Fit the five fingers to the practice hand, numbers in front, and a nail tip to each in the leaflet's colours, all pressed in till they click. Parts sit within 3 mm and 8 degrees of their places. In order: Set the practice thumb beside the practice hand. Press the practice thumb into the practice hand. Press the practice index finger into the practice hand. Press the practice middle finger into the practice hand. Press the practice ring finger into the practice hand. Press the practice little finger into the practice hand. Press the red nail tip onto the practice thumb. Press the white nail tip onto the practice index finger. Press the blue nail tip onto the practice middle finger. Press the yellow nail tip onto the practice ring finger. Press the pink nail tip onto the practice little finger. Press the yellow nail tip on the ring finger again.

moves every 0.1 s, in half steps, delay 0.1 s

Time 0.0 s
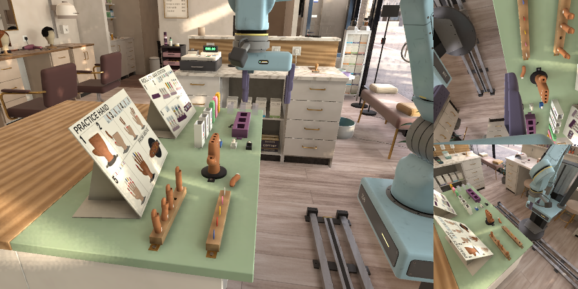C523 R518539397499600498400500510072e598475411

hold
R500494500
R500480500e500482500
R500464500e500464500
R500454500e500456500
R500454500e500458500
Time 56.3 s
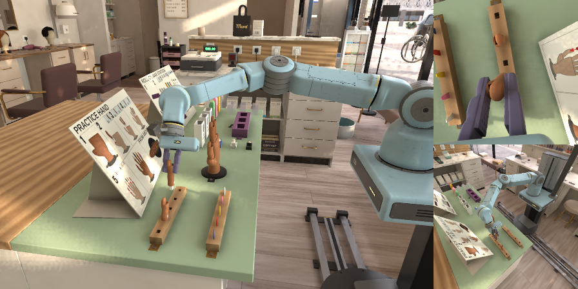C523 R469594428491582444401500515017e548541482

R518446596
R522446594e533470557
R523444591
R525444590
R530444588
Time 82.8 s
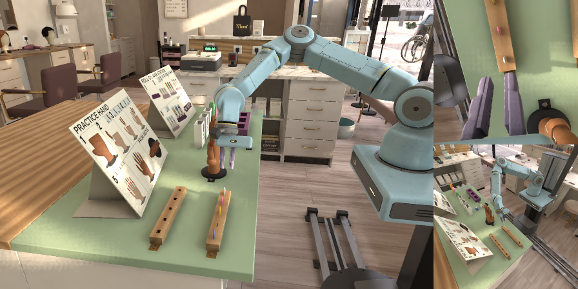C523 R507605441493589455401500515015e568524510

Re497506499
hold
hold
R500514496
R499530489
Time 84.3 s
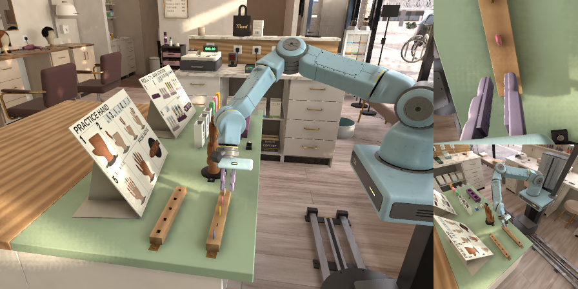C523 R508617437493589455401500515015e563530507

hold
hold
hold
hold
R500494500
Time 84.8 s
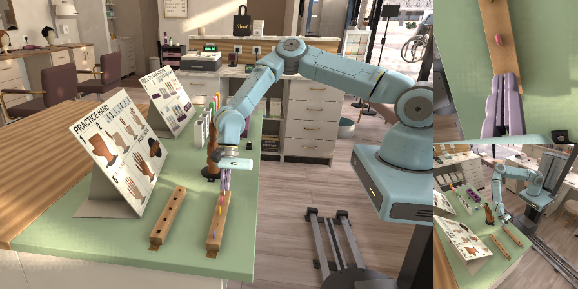C523 R508617437494589454401501515001e563530507

R500488500
R500480500
R500470500
R498450505e515474508
R497428513e521466512
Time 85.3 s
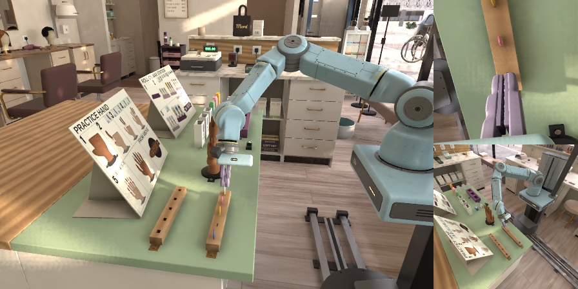C523 R508613437494589454401501515001e564527507

R494414519e529454513
R493406521e531448509
R490404529e532454511
R489404537
R487410542
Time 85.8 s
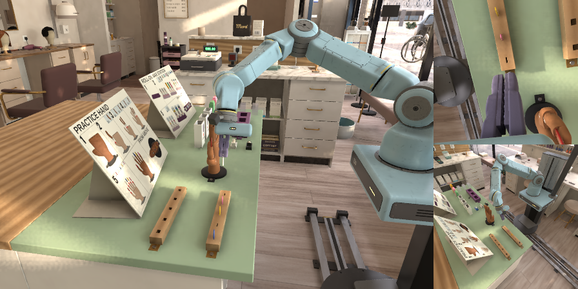C523 R506589442494589454401500515001e572515510

R485416547
R481424561e526480512
R477440571
R477468576
R480500568
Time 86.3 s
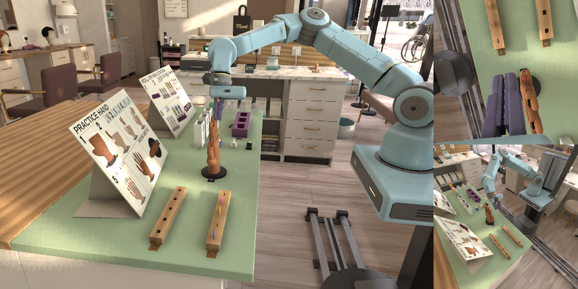C523 R502567458494589454401501514001e579507512

R485520547
R492528524
R496518506501500502500
hold
hold
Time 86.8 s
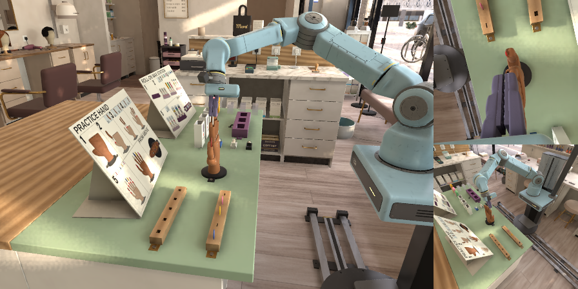C523 R498570468494589454401500514001e579511514

R500504500
R501506502
R501508502
R500508500e499510507
R499506498
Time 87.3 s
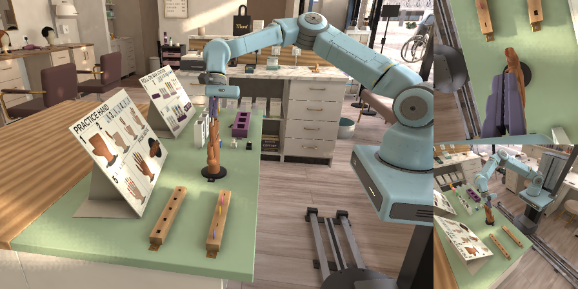C523 R498571469493589454401500514001e579511515

R499506498
R500508500
R500512500
R500514500
R500516500
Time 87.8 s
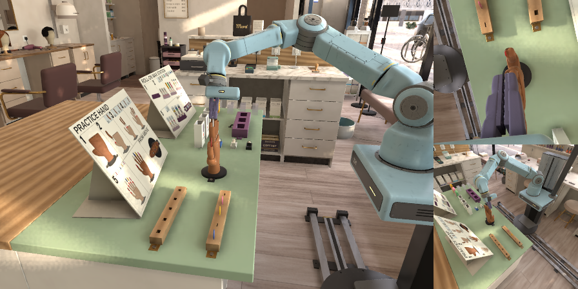C523 R499572469493589454401500514001e579512516

hold
hold
R500502500
R500498500
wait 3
R500500500500500500510
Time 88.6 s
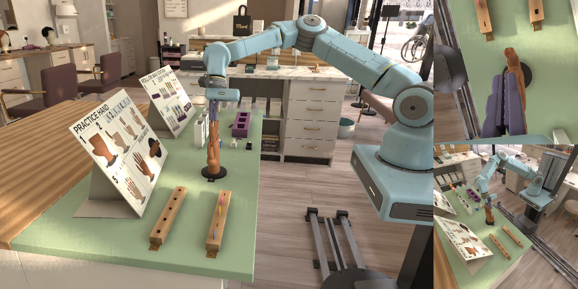C523 R499573469493589454401500514001e579513516

R500502500500500500509
hold
hold
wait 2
R498496501
R496490500
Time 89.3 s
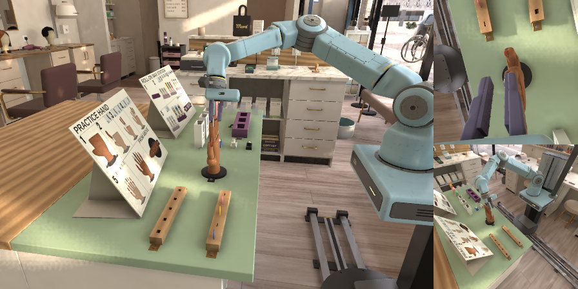C523 R498574469493589454401500514015e578513516

R496480500
R498470496
R500458482498500501500
R498454461496500502500
R500472433492500502500e490494485
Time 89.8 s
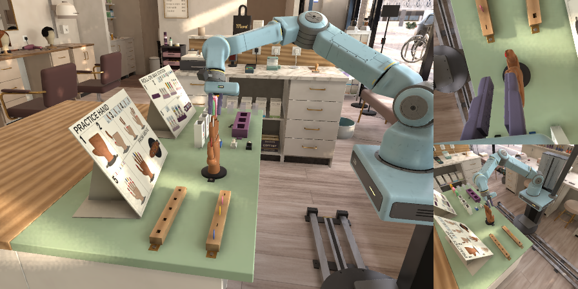C523 R498566466493588453401500515015e579508512

R503498411487500502500e484512490
R503522403483500502500e477526494
R505536402481500503500e474534497
R507550410481500503500e473546500
R507556414479500503500
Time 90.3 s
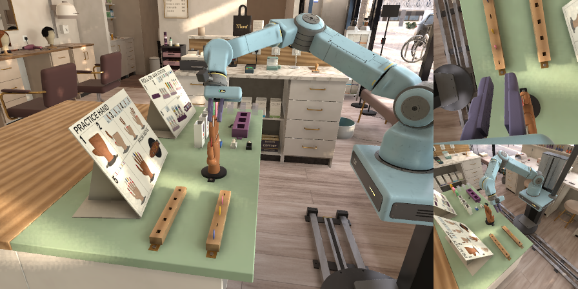C523 R498568444492582443401500515015e574513511

R508562416477500503500
R507564419477500503500
R506568421479500503500e468572494
R505570424481500503500e469578491
R504570427481500503500e468582485
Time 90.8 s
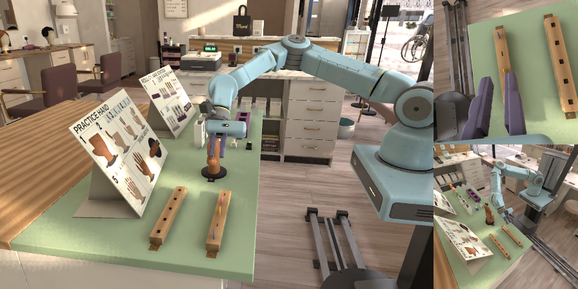C523 R500585421490569428401500514015e565529509

R503572425482500504500e469580477
R502572428486500503500e469574469
R503568434490500503500e472568465
R501556448
R499538467
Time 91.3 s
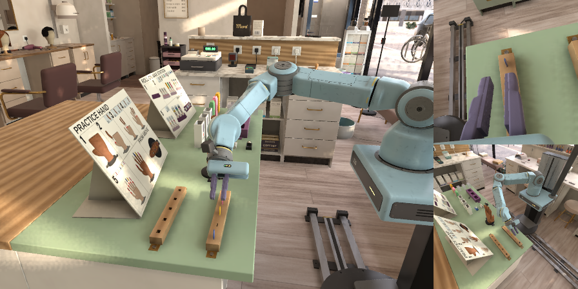C523 R501604401488558419401500514015e557550502

R499518485
hold
hold
hold
hold
R497512490
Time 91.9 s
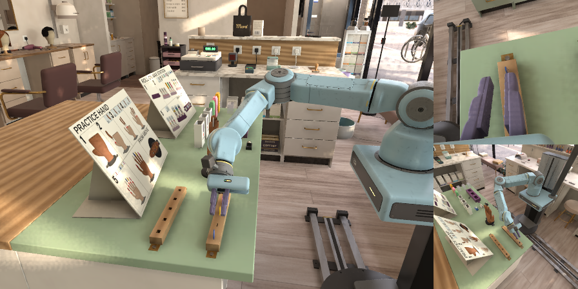C523 R501609396488558419401500514015e555553499

R495524480
R495532476
R497530475
R499524480
R501514488
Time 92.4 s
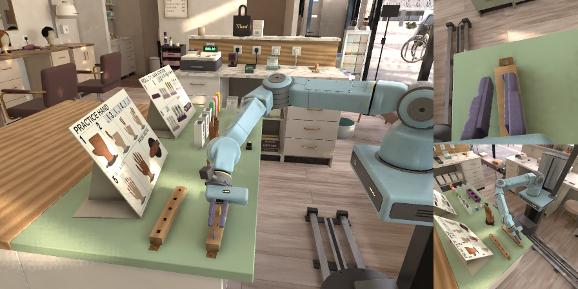C523 R500615391488557419401500514015e552557494

R504506496
hold
R502500499
hold
R500500500500500500485
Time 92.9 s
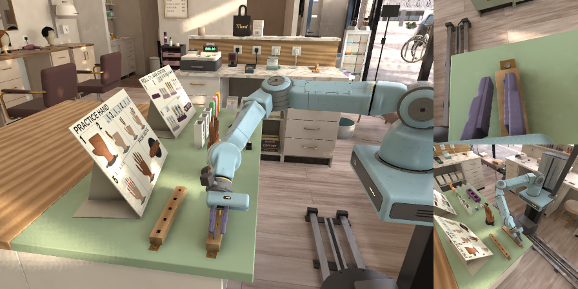C523 R500617390488557419401500514015e552558493

hold
hold
hold
hold
hold
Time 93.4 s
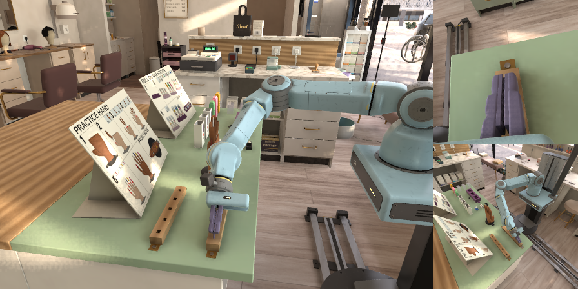C523 R500617390488557419401500514001e552558493

R500494500
R500488500
R500480500
R501472502
R500452513
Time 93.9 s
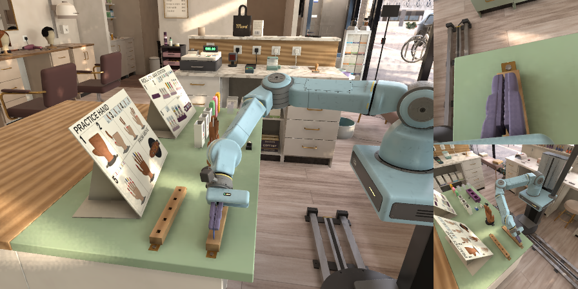C523 R500613390488557419401500515001e552556493

R499432530e514464529
R500424554e525464546
R499424574
R500428582
R499432583
